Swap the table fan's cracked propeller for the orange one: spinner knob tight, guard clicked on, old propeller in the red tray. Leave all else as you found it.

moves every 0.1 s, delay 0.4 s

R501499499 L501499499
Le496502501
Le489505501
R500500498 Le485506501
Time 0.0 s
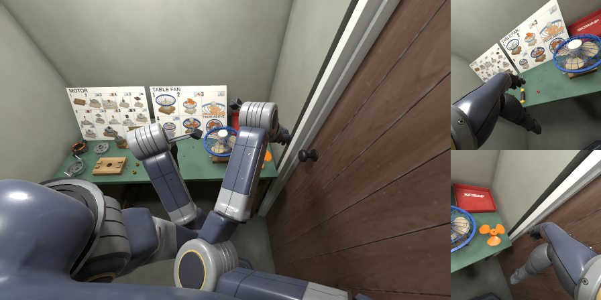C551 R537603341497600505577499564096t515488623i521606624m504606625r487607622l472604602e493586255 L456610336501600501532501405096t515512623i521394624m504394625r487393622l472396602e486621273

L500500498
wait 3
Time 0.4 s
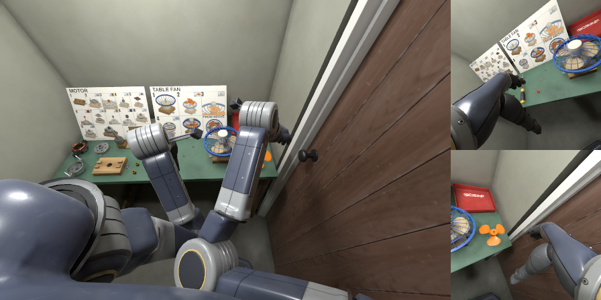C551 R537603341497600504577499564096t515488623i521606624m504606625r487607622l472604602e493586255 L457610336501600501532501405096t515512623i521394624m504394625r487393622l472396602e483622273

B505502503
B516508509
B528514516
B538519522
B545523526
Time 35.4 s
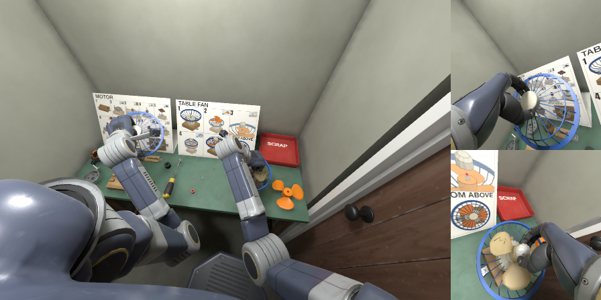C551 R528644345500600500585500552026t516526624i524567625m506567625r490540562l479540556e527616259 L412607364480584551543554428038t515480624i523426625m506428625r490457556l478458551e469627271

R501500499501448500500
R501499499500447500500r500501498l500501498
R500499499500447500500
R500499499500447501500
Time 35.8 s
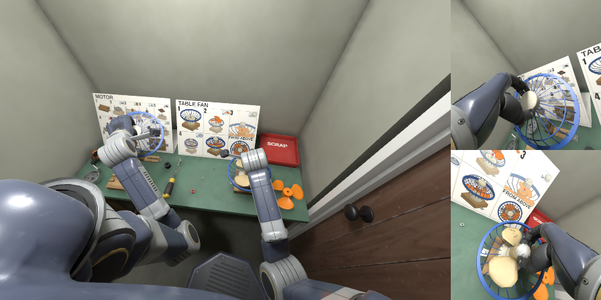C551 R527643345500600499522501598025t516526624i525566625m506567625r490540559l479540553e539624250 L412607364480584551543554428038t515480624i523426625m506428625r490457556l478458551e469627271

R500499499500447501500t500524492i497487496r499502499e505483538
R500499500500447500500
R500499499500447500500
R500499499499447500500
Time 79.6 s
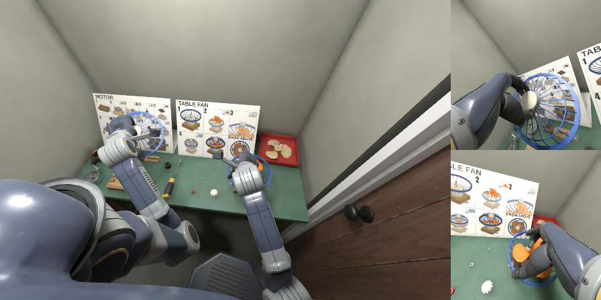C551 R512632339471592526550491586082t515493624i521602625m505579623r490540566l478539559e538626239 L412608364480584551543554428038t515480624i524427625m506428626r490457556l478458551e469627271

R496499497499497499500t500509501i500490500m500489500
R489499495499493497500t500515501i500489500m500488500
R482500494499489495500t500515501m500488500
R478501492498486494500t500513500i500491499m500488500
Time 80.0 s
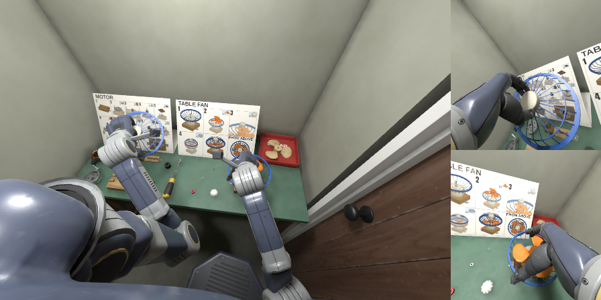C551 R512632339471592526550491586096t515488623i523604625m506606625r490540566l478539559e538626239 L412608364480584551543554428038t515480624i524427625m506428626r490457556l478458551e469627271

R476501491498485493500t500513500i500488500m500488500
R474501491498484492500t500506500i500488500m500489500
R475502492497484492500t500505500i500495500m500495500
R477504492497484493500t500503500i500497500m500496500
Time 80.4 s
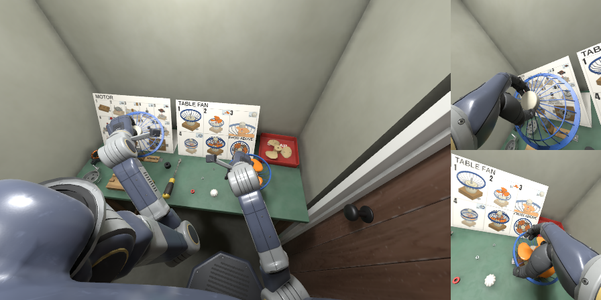C551 R506632337474594521538490592073t515503624i523592625m506592625r490540566l478539559e538626239 L412608364480584551543554428038t515480624i524427625m506428626r490457556l478458551e469627271

R479508493498484493500
R482513494498484493500t500503500i500497500m500497499l501500500
R486526495498485493500t500499500i500499500m500499500
R491540496498485493500t500501500
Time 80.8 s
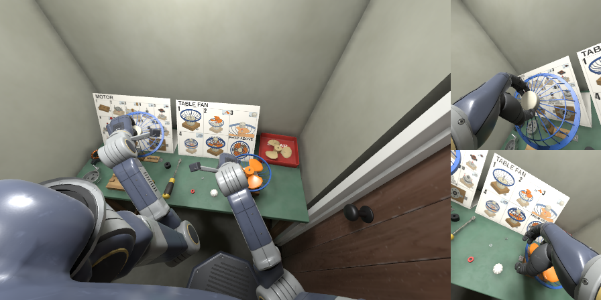C551 R495633334481598511514491599053t515512624i523580625m506580625r490540566l478539559e535625242 L412608364480584551543554428038t515480624i524427625m506428626r490457556l478458551e469627271

R495547497498486494500m500501500
R498547499498487494500t500501500
R500540499499490495500
R501529499499493497500
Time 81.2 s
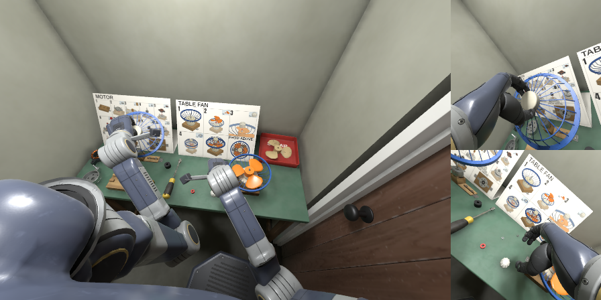C551 R488643331491599504489495599048t515515624i523578625m506578625r490540566l479539559e535625243 L412608364480584551543554428038t515480624i524427625m506428626r490457556l478458551e469627271

R501516499500495499500
R501505499
R501501498500500500500
hold
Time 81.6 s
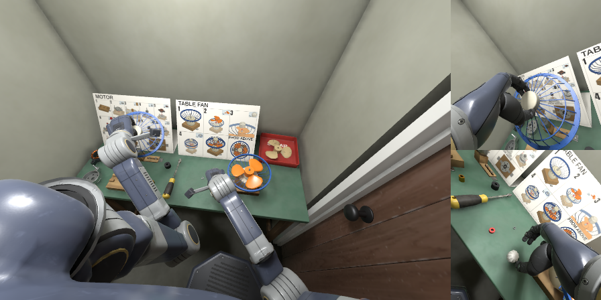C551 R487662331499600500471500596048t515515624i523578625m506579625r490540566l479539559e538626242 L412608364480584550543554428038t515480624i524427625m506428626r490457556l478458551e469627271

hold
hold
hold
R501508499e498500497
R502517498
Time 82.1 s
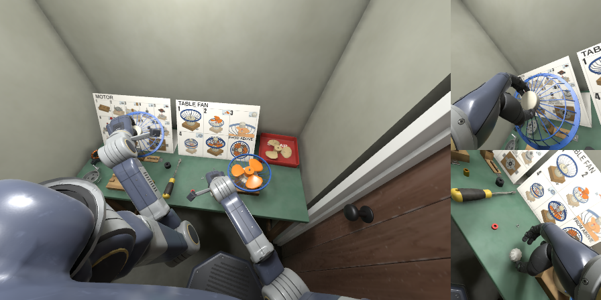C551 R487665331500600500468500595048t515515624i523578625m506579625r490540566l479539559e539626242 L412608364480584551543554428038t515480624i524427625m506428626r490457556l478458551e469627271

R502519498
R502516499
R502514499
R501513499
R501508499
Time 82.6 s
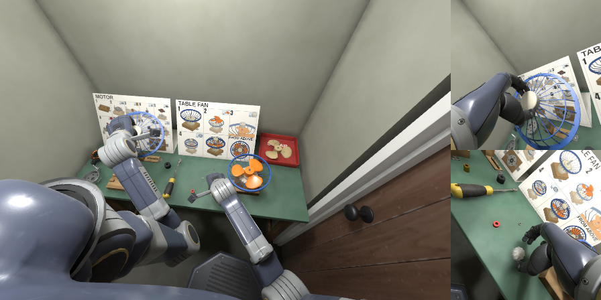C551 R488670331500600500468500595048t515515624i523578625m506579625r490540566l479539559e538626241 L412608364480584551543554428038t515480624i524427625m506428626r490457556l478458551e469627271

hold
hold
hold
Lt507457483
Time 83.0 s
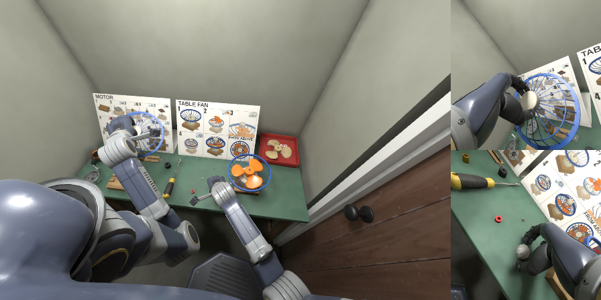C551 R488676331500600500468500595048t515515624i523578625m506579625r490540566l479539559e539626240 L412608364480584551543554428038t515480624i524427625m506428626r490457556l478458551e469627271

hold
hold
Rt500505500i500495500m500495500
hold
Rt500505500 Lt503457483i497524493
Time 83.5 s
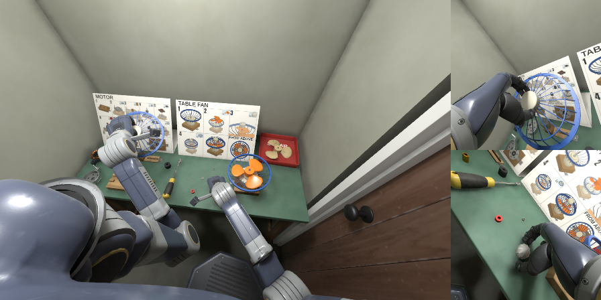C551 R488676331500600500468500595048t515515624i523578625m506579625r490540566l479539559e539626240 L412608364480584551543554428038t516480624i524427625m506428626r490457556l478458551e469627271

Rt500504500i500495500m500496500
Rt500504500m500496500
Rt500504500i500495500m500496500
Rt500504500i500495500m500496500
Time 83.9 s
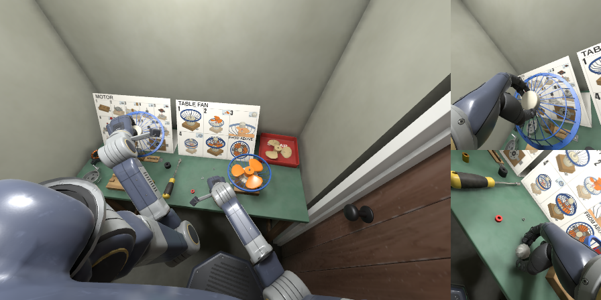C551 R488676331500600500468500595040t515519624i523574625m506574625r490540566l479539559e539626240 L412608364480584551543554428038t517480624i524426625m506429626r490457556l478458551e469627271

Rt500504500i500495500m500496500
Rt500499500i501500500m500496500
Rt500505499i500498500m500499500
Rt501514496i499494498m500496498r500501498l500500499
